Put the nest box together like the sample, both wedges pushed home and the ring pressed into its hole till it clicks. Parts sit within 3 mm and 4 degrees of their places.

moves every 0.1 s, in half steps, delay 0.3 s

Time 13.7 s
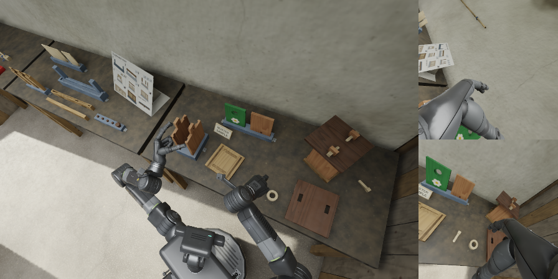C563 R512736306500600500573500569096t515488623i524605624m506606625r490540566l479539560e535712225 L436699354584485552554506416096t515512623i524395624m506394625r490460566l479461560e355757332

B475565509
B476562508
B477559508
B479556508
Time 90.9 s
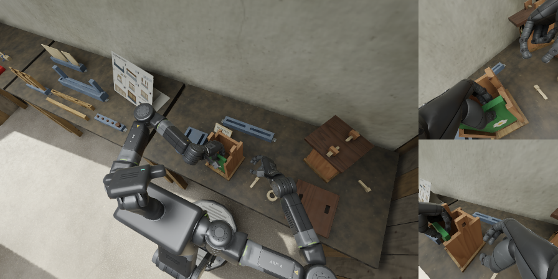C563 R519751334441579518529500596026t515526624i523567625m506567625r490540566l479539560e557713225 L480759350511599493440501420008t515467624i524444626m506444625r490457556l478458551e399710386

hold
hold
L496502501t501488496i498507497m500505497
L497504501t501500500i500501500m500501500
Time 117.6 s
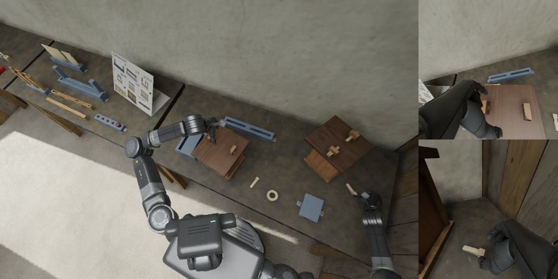C563 R649802309483585550595500532024t515520624i515575625m506544574r490540566l479539560e609730209 L478730367517597481489482402055t515501624i515406626m506456574r490460566l479461560e395712346

R494528504t500503500i500496500
R497516501t500503500i500496500
Rt500503500i500496500
R498498499t500503500i500496500
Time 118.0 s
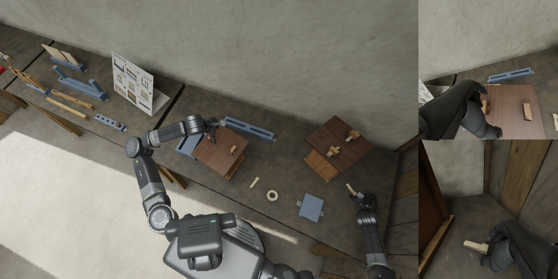C563 R648809311483585550595500533017t515525624i515570625m506544574r490540566l479539560e608734212 L478730367517597481489482402055t515501624i515406626m506456574r490460566l479461560e395712346

Rt500503500i500496500
Rt500503500i500496500
Rt500504500i500496500
Ri500496500
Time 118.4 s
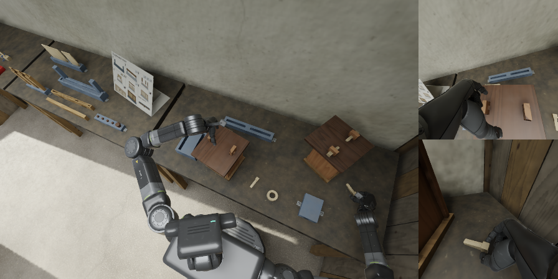C563 R648810311483585550595500532012t515528624i516566625m506544574r490540566l479539560e608735213 L478730367517597481489482402055t515501624i515406626m506456574r490460566l479461560e395712346

Rt499503500i500495500
Rt500504499i501495499
Rt501517494i503483493m500500497r500501498l500500498
Rt503529488i505473487r500500497l501500497
Rt504532486i506470485m500500497
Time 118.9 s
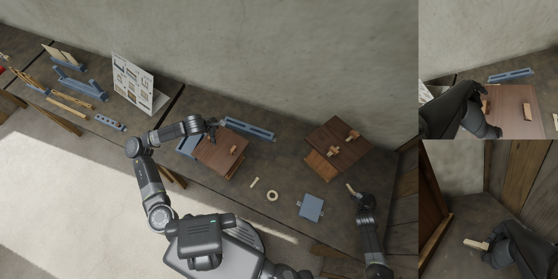C563 R648810311483585550595500532007t515531624i515562626m506544574r490540566l479539560e608735213 L478730367517597481489482402055t515501624i515406626m506456574r490460566l479461560e395712346

Rt504532486m500500497r500500497l501501497
R498486499i506470485m500500497r500500497e503488499 L497498497499496502500t500495500i500505500
R496464499m500500497l500500498e505476491 L496498494498488506500t500489500i500510500
R482446498m500500497r500500497l500500498e507480492 L495496492497480509500t500488500i500511500e517474506
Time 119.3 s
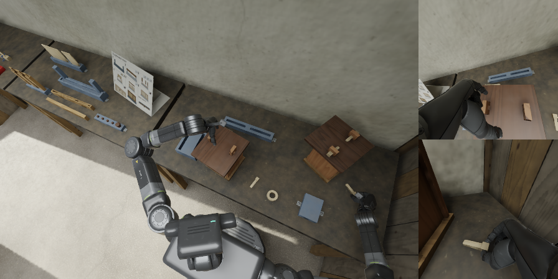C563 R648810311483585550595500532004t515533624i516559625m506544572r490540564l479539557e608735213 L478730367517597481489482402055t515501624i515406626m506456574r490460566l479461560e395712346

R451442493e502472465 L495496490495472513500t500489500i500511500e522458510
R423446489m500500497r500500497l500501498 L493496489494466515500t500490500i500510500e525452507
R401456485 L493498489494462517500t500495500i500505500m500500499e535454509
R390462485m500500497r499501498l500501498 L493496489494464517500t500501500m499500500e531458507
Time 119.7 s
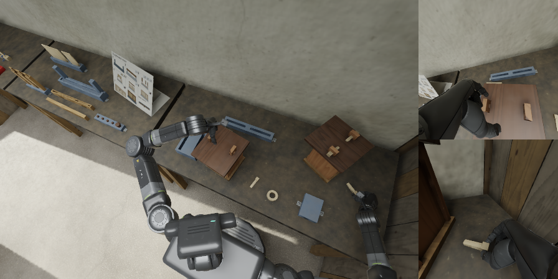C563 R647805311483585550595500532004t515533624i516559625m506544568r491540560l479540554e609732211 L478730366515597480496481402041t515492624i515415626m506456574r490460566l479461560e397711347

R388466487 L493496489494464517500t500498500i500502500m499500500e532458505
R388468487 L493498489494468515500t501495499i501508499m500501500e527458501
R390468487m500501498r500501499l500501499 L495498492496474511500t501484498i502517497m501500497r500499498l500500498e522462499
R402472488 L496498494497484508500t500499500i500501500m501500500r500499500l501500500e513472498
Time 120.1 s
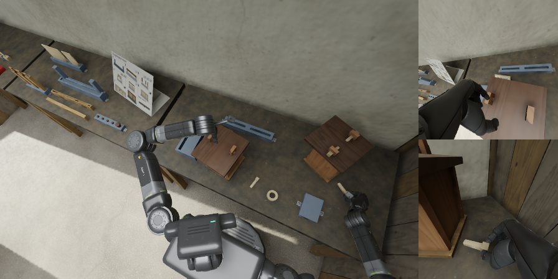C563 R630796309484585550595499532004t515533624i516559625m506544565r490540558l479541552e608727204 L477729364509597479521478405030t515484625i515423626m506456574r490460566l479461560e403702348

R425478490500500500500 Li499494501r500500501l500500501
R451486495r500502499 L498498499l500500501
R475492497
Li500499500
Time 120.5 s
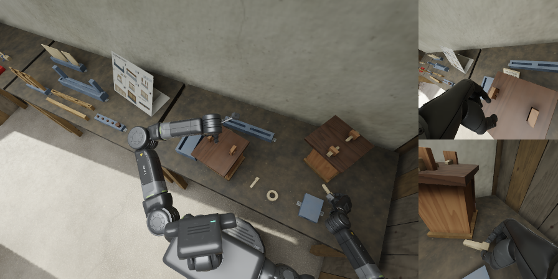C563 R610791306484585550595499532004t515533624i516559625m506545563r490541556l478542551e608726201 L476729363505597478540478411014t516475623i516434624m507457572r490460565l479461558e407695348

hold
hold
B500500499
B499500493
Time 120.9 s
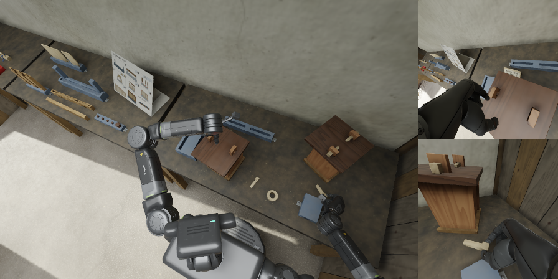C563 R603789305484585550595499532004t515533624i516559625m506545563r490543556l478542551e608726201 L476729363505597478541478411026t515482624i515425626m507457574r490460566l478461560e407694348

B498500480
B497499464
B496498449
B495498438
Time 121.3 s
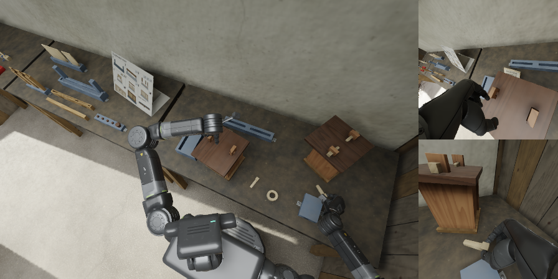C563 R604789305484585550595499532004t515533624i516559625m506545563r490543556l478542551e608726200 L477729363504597478540478411026t515482624i515425626m507457574r490460566l478461560e408694349

B494498431
B494497425
B493497423
B493498425
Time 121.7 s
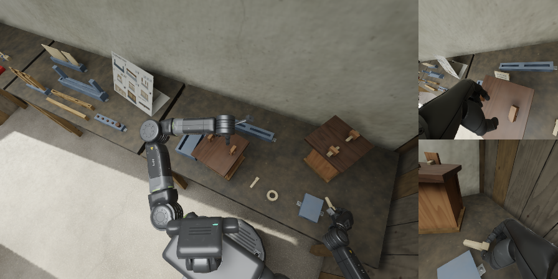C563 R610789286490585552598499519004t515533624i516559625m506545563r490543556l478542551e600726182 L492729360502597477528478407026t515482624i515425626m507457574r490460566l478461560e422694355

B494498430
B495498437
B496498448
B497499461
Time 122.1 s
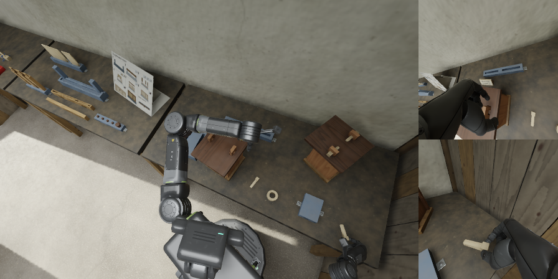C563 R616789254502585553600500497004t515533624i516559625m506545563r490543556l478542551e584726154 L516729352496597477507478403026t515482624i515425626m507457574r490460566l478461560e446694362

B498499476
hold
hold
Rt505531485
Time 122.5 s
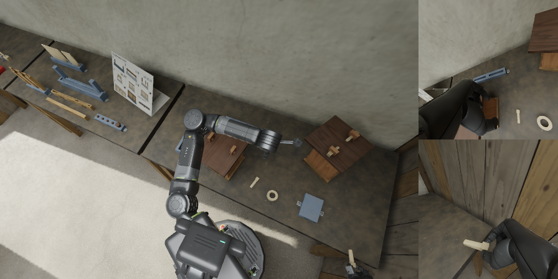C563 R616789232509585552599499483004t515533624i516559625m506545563r490543556l478542551e568726137 L531729343493597478493478403026t515482624i515425626m507457574r490460566l478461560e465694364

hold
hold
hold
R488498515 L496520499501492504500e503496499
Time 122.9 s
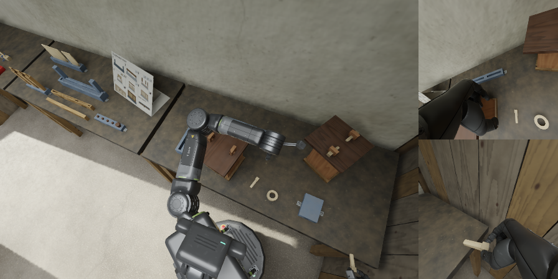C563 R615789228511585552598499480004t515533624i516559625m506545563r490543556l478542551e567726135 L534729341493597478491478403026t515482624i515425626m507457574r490460566l478461560e467694364

R478498532 L495546496501482509500e508492496
R464498553 L493576495502472513500e518486492
R457498565 L491590495503466516500e526480488
R450498573 L489600494504462518500e533476485
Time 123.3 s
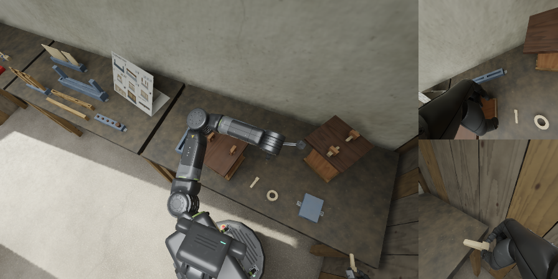C563 R615789228511585551598499480004t516534623i516560625m506545563r490543556l478542551e567726136 L534729341493597478491478403026t515482624i515425626m507457574r490460566l478461560e467694364

R454498568 L489600494504462518500e544474478
R460498556 L489600494502462518500e551484476
R473498539 L489596494502462518500e552504481
R484498520 L489596494502462518500
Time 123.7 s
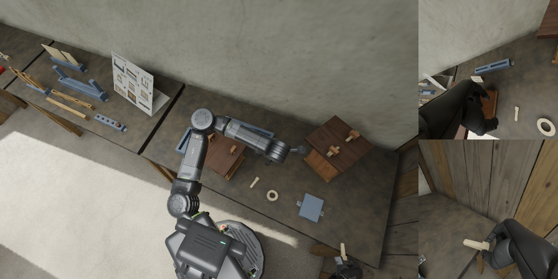C563 R608789239511585552598499480004t516534623i516560625m506545563r490543556l478542551e572734144 L532744340488597478512479403026t515482624i515425626m507457574r490460566l478461560e472690361

R493498508 L489598494504462518500
L490598492504462518500
L490598492505464517500
L489600494503464516500
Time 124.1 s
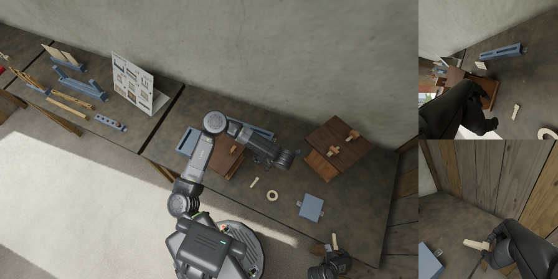C563 R602789249511585551598499480004t516534623i516560625m506545563r490543556l478542551e575740151 L530766339481595475542485411026t515482624i515425626m507457574r490460566l478461560e482691357

L489596494503464516500
L489580496502470513500e531558484
L492558497502478511500e525540484
L496530499501488504500
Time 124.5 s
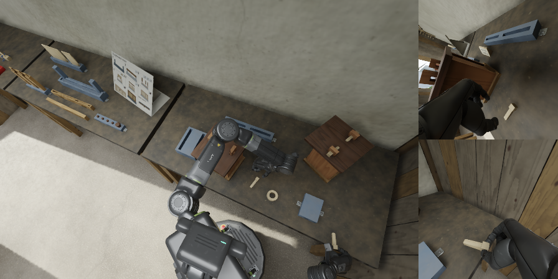C563 R602789249511585551598499480004t516534623i516560625m506545563r490543556l478542551e575740151 L529786338476593472564494424026t515482624i515425626m507457574r490460566l478461560e491704355

L496512499
hold
hold
hold
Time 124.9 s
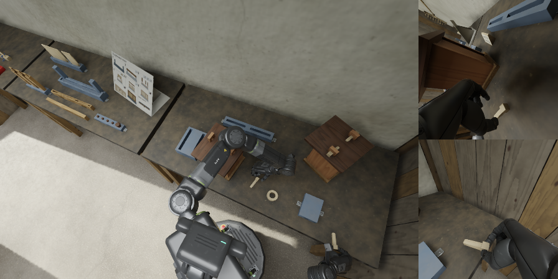C563 R602789249511585552598499480004t516534623i516560625m506545563r490543556l478542551e575740151 L527799337473591469576500436026t515482624i515425626m507457574r490460566l478461560e496713352

hold
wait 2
L500498500
hold
hold
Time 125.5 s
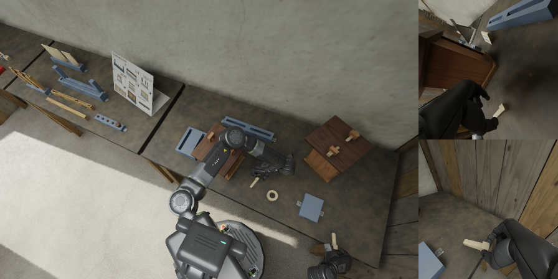C563 R602789249511585552598500480004t516534623i516560625m506545563r490543556l478542551e575740151 L527799337474591469577500436026t515482624i515425626m507457574r490460566l478461560e496713353

hold
L502514501502504501500t500497500i500504500
L504528501502508501500t500495500i500506500
L504540501500508500500t500495500i500506500
L500540500t500495500i500506500
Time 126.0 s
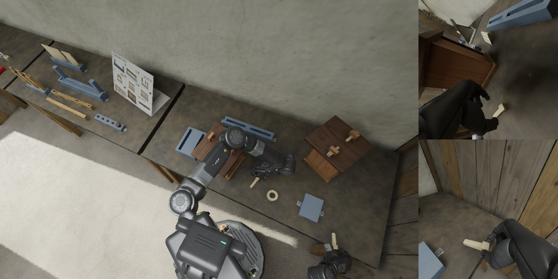C563 R602789249511585552598499480004t516534623i516560625m506545563r490543556l478542551e575740151 L528799337474591469577500436026t515482624i515425626m507457574r490460566l478461560e496713353

L496536499500502500500t500496500i500506500
L494530498t500496500i500506500
L496518499t500496500i500506500
Lt500496500i501506500
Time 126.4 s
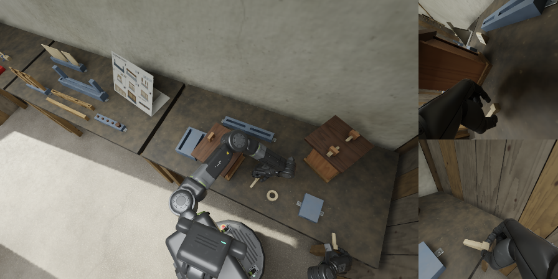C563 R602789249511585552598500480004t516534623i516560625m506545563r490543556l478542551e575740151 L529807337472591470574500433017t515476624i515432626m507457574r490460566l478461560e498718351

Lt500495500i501507500
Lt500495500i501507500
Lt500499500i500502500
Lt501488496i502513495m500500499r500500499l501500499
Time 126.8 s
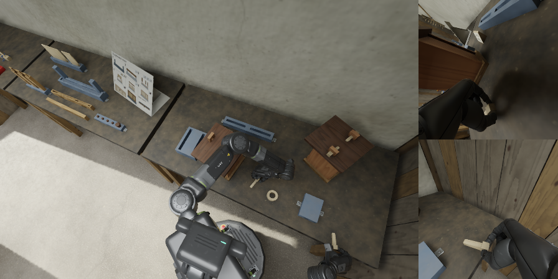C563 R602789249511585552598499480004t516534623i516560625m506545563r490543556l478542551e575740151 L528810337472591470573500432009t515472624i516439626m507457574r490460566l478461560e499721350

Lt502475491i504525488m500500497r500500497l501500497
Lt504466485i507532482
Li506531483m500500497r500500497
Lt505466485i505532483m500500497r500500497l501500497
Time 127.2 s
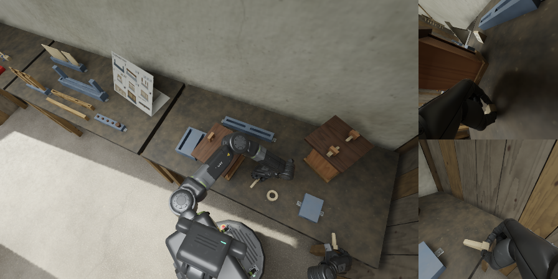C563 R602789249511585552598499480004t516534623i516560625m506545563r490543556l478542551e575740151 L528810337472591470573500432006t515470624i516442626m507456573r490460566l479461559e499721350

Lm500500497
Rt504530487 Lt505467485m500500497r500500497
Lm500500497r500500497l500500498
L498488499
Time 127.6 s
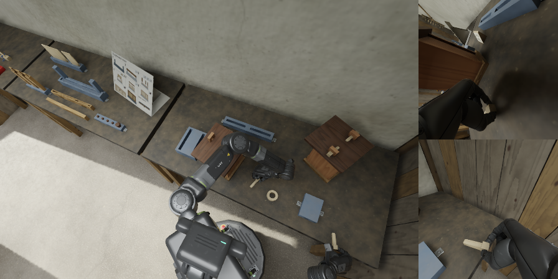C563 R602789249511585552598500480004t516534623i516560625m506545563r490543556l478542551e575740151 L528810337472591470573500432004t515469624i516443625m507456569r490460562l479461556e499721350

L498470499t505468486m500500497r500499497l500499498
L497458501
L496454501
L498464499m500499498r499499499l500499499
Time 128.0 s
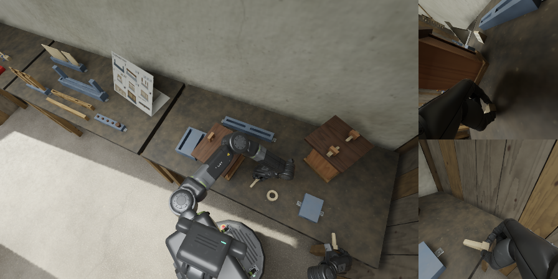C563 R602789249511585552598500480004t516533624i516560625m506545563r490543556l478542551e575740151 L528809337472591470573500432004t515468624i516442626m507456566r490460559l479461553e499721350

L498480499
hold
Lr500498499l500499499
hold
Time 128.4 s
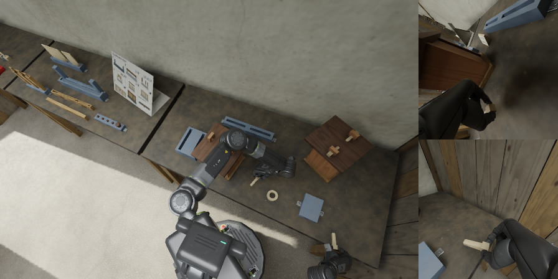C563 R602789249511585552598499480004t516533624i516560625m506545563r490543556l478542551e575740151 L528801337472591470573500432004t515468624i516442626m507456564r490459557l479459552e497716352

R497494501 L498496499
R503482510500492500500 L508486503493504495500e499488502
R510466519500484500500 L519470505484510492500e496480505
R516452525501478498500 L533454508476514489500e491476507
R518446528501478498500 L542444509470518489500e489478507
R518446528498476499500e506478500 L545438510467522486500e489474507
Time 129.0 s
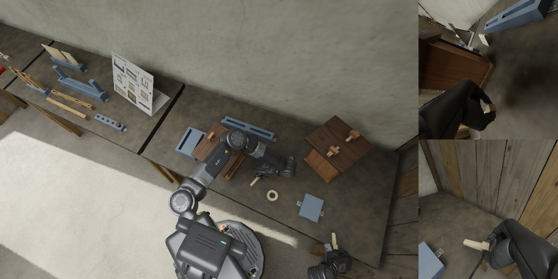C563 R602788250510585552598500482004t516533624i516560625m506545563r490543556l478542551e575739151 L529800337473591469573499432005t515468624i516442626m507455563r490457556l478458551e497715352

R519448528498476499500e511472506 L541440511467524486500
R518450528498476499500 L536440507469524485500
R518446528501478498500 L532438505469524485500
R516450527500478500500 L528440504470526483500
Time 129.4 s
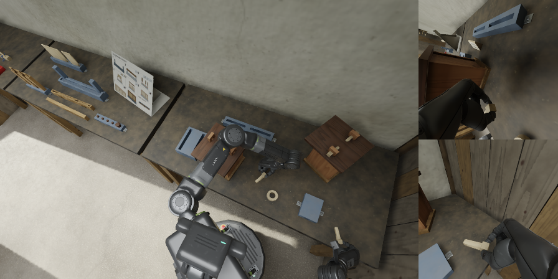C563 R605780254504585553600499495004t516533624i516560625m506545563r490543556l478542551e577735151 L536792338475587458566483426005t515468624i516442626m507455563r490457556l478458551e495710353

R517450530500476500500 L526442505472528483500
R519450530500476500500 L522442504474528484500
R517452530501476498500 L520442503474530484500
R518456528501476498500 L516446504474530484500
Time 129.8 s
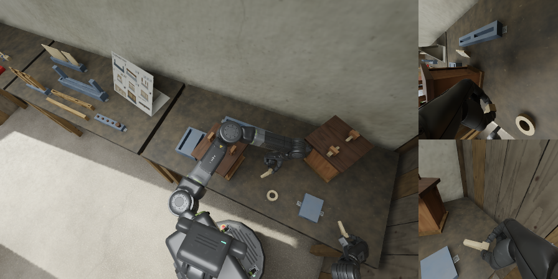C563 R609770260494585552599499512004t516533624i516560625m506545563r490543556l478542551e579731153 L544779339475578443548459423005t515468624i516442626m507455563r490457556l478458551e493706354

R518456528499476497500 L514448503476530485500
R517456530498476499500 L512448502478530484500
R516458531500476500500 L510450502478532484500
R517460530500478500500 L506452500478532484500e496484501
